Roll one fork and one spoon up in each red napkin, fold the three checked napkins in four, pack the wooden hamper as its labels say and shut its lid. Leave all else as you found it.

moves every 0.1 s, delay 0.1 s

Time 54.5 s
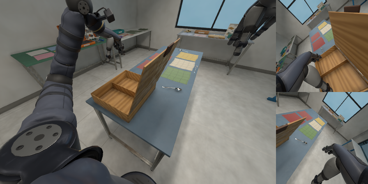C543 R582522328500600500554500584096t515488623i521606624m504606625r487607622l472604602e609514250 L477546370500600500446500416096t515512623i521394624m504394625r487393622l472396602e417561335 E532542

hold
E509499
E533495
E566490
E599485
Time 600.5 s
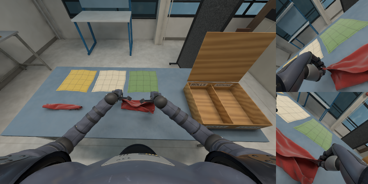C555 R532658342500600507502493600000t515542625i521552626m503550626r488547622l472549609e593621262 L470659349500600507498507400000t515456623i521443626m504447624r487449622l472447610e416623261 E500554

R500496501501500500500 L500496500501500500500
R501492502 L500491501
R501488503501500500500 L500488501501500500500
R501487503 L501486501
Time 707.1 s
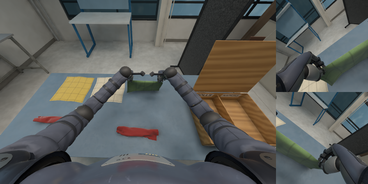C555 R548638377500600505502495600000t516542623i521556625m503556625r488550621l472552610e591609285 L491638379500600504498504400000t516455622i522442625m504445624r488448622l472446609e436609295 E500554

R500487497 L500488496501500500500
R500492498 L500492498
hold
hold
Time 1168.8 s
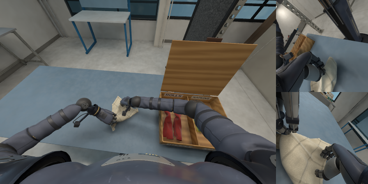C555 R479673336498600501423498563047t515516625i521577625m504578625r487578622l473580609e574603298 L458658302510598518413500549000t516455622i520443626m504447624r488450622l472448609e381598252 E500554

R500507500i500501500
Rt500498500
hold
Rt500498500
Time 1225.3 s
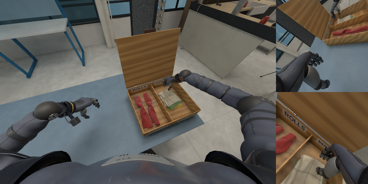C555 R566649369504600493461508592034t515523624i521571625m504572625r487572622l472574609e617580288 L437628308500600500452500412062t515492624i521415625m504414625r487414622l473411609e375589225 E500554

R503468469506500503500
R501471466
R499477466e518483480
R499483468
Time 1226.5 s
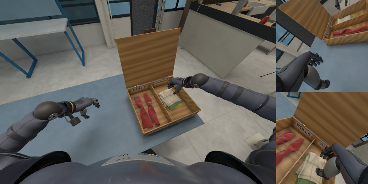C555 R566632349500600500461500592039t515520624i521574625m504574625r487575621l472576609e632571271 L437628308500600500452500412062t515492624i521415625m504414625r487414622l473411609e375588225 E500554

R508497485 L504484513499495495500
R509497483501500501500t500498500i500502500m500502500r500502500l500502500 L504483514498494494500
R510497482 L505481515498494494500
R511497481501500500500t500498500i500502500m500502500r500502500l500502500 L505480516499493494500t500499500i500501500m500501500r500501500
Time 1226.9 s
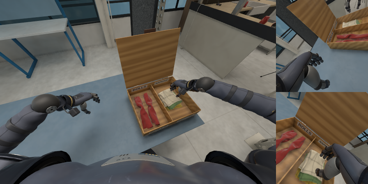C555 R569630342499600502461498592042t514518624i521575625m504575625r487576621l472578609e635568264 L439621314508600498460501409062t515492624i521415625m504414625r487414622l473413609e375589231 E500554

R511497480502500500500i500502500l500502500 L506479517499493493500
R512497478502500501500t501497500i500503500m500503500r500503500l500503500 L507478518498493492500t500498500m500500501l500501500
R514497477m500502500 L507477519498492492500t500499500m500501500
R515498477501500501500t500497500i500503500m500503500r500503500l500503500 L508476520498491491500t500499500m500501500
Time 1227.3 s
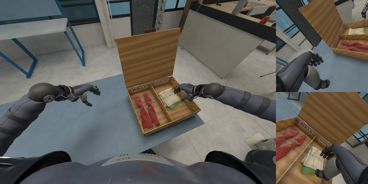C555 R575629333498600504461495592047t515516624i521578625m504578625r487579621l472581610e639563255 L442611321519598497470503405061t515491624i521416625m504415626r487415622l473413609e375590241 E500554

R515498477t500498500 L508476521499491491500
R515498475501500501500t500497500i500502500m500503500r500502500l500502500 L508475522499491491500t500499500i500501500r500501500
R516499475502500501500t500498500 L509474522498491491500m500501500
R517500475502499501500t500497500i500503500m500503500r500503500l500502500 L510473523498491491500t500499500r500501500l500501500
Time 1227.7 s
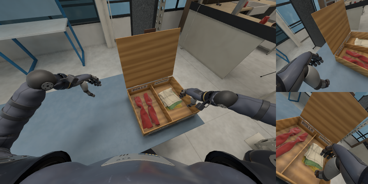C555 R581628323497600506461493592053t515513624i521581625m504581625r487581621l472584610e642555243 L446601330532595498483503401059t515490624i521416625m504416625r487415622l473414609e378592252 E500554

R518500475502498501500 L511474524498491490500
R518500475502497501500t500497500i500503500m500503500r500503500l500503500 L511473524498490490500t500499500i500501500r500501500
R518500476502497502500 L512472524498491491500m500501500
R519501476503496502500t500497500i500503500m500503500r500503500l501502500 L512471525498492492500t500499500r500502500l500501500
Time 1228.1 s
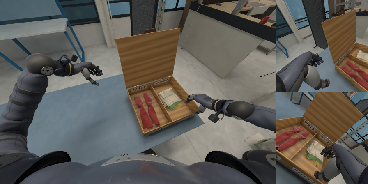C555 R588628312496599510458489590059t515510624i521584625m504584625r487584621l472587609e642544231 L451589341545589500497501400058t515489624i521417625m504417625r487416622l473415609e383594266 E500554

R520502476503496502500l501502500 L512470526499492492500t500494500i500503500m500502500r500501500
R520503476502496502500t500497500i500503500m500503500r500503500l500503499 L513467526499492493500t500499500i500501500m500501500r500501500
R520503477502496502500 L513465526499492493500t500495500i500503500m500502500
R520503479502496501500t500497500i500503500m500503500r500503500l500503499 L514465527499493492500t500501500i500501500r500501500l500501500
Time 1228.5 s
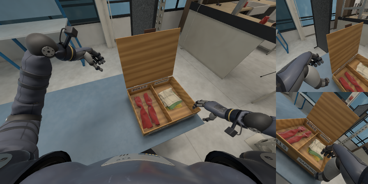C555 R597629302492599514454484587065t515507624i521587625m504587625r487588621l473589609e640533224 L457575352555584503509498400053t515486624i521419625m504418625r487418622l473416609e391591282 E500554

R519503480502496501500 L514466527498493492500
R519504480502496501500t500497500i500503500m500502500r501503500l500504499e495483503 L514466527498492493500t500501500m500501500r500502500l500501500
R519504480502497502500e496486504 L515467526499492493500
R519504481502497502500t500497500i500502500m500502500r500503500l500503499 L516470526499492493500t500499500i500501500l500501500
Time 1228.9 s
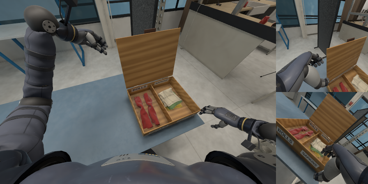C555 R604630294490598516449481584070t515504625i521590625m504590625r487590621l473591608e637524223 L463562362562578506518494402052t515486624i521420625m504419625r487419622l473417609e400584296 E500554

R518504483502497501500m500502500 L517474526499492493500
R516504484502497501500t500497500i500502500m500503500r500502500 L517477526499493493500
R515504485501497501500 L518482526499493492500
R514504487501497501500i500502500m500502500r500502500l500501499 L518486525499493493500
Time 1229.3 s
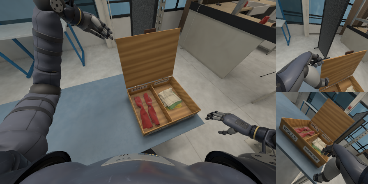C555 R612632286487597520446476581077t515501625i521592625m504593625r488593621l473594607e636521224 L472549375570570513529488405050t515486624i521421625m504420625r487420622l473418609e410577307 E500554

R513504489501498501500r500501500 L519492525499493494500
R511503490501498501500 L520496524499494494500
R507502494l499503499 L521499523499496496500
L521500523500497497500
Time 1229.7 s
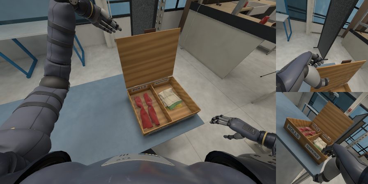C555 R617633281484597521443474578079t515500624i521594625m504594625r488594622l473592608e636521225 L480546386575564517536483408050t515486624i521421625m504420625r487420622l473418609e419573312 E500554

L522501523500497498500
L522503522500497498500
L523502521500498498500
L523503520500498498500
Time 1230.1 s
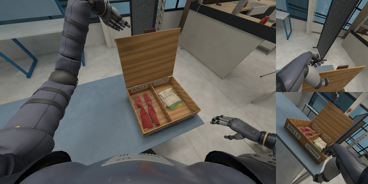C555 R617633281484597521443474578079t515500624i521594625m504594625r488594622l472595607e636521225 L490546396576562520538481410050t515486624i521421625m504420625r487420622l473418609e429570316 E500554

L522504519
L521505518500498499500
L520506517500498498500
L519506515500498498500
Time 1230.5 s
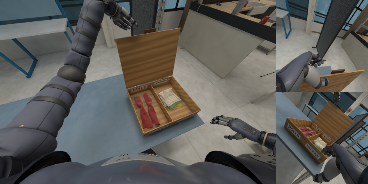C555 R617633281484597521443474578079t515500624i521594625m504594625r488594622l472595607e636521225 L500548404577561521540480410050t515486624i521421625m504420625r487420622l473418609e438566318 E500554

L517506514
L515505512500499499500
L509503507
hold
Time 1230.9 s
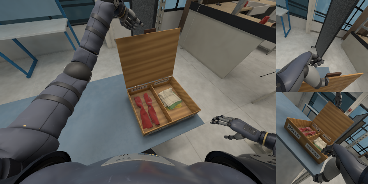C555 R617633281484597521443474578079t515500624i521594625m504594625r488594622l472595607e636521225 L507551410578559522541479411050t515486624i521421625m504420625r487420622l473418609e445564319 E500554

L499500500
hold
hold
hold
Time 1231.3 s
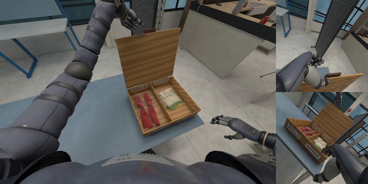C555 R617633281485597521443474578079t515500624i521594625m504594625r488594622l472595607e636521225 L507551410578559522541479411050t515486624i521421625m504420625r487420622l473418609e446563319 E500554

L503502500t500497500i500502500m500501500r500502500l500502500
L507504501t500492500i500504500m500502500r500503500l500503500
L510506502t500498500i500501500m500501500
L511507502t500494499i500504499m500503499r500503500l500503500
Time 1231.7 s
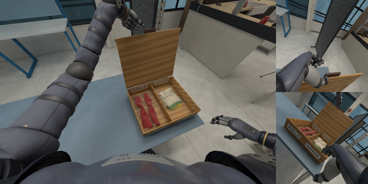C555 R617633281484597521443474578079t515500624i521594625m504594625r488594622l472595607e636521225 L509552410578559522541479411044t515481624i521423625m504421625r488422622l473420609e447564319 E500554

L512508502t500500499i500501500m500501500
L513508502t500495499i500503500m500501500r500504500l500503500
L513508502t500501501m500502501
L512508502t500499501i500501500m500501500r500503500l500503500
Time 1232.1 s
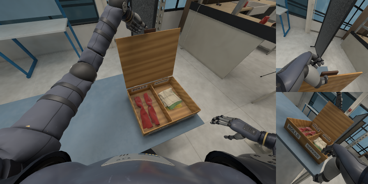C555 R617633281484597521443474578079t515500624i521594625m504594625r488594622l472595607e636521225 L515555411578559522541479411039t515478623i521426625m504423625r488425622l473423609e450564319 E500554

L512507501t500494500i500504500m500503500e504500499
L511507501t500498500m500505500r500502500l500503500e502498500
L509506502m500505500e502497500
L508505502t500498500m500501500e502497500
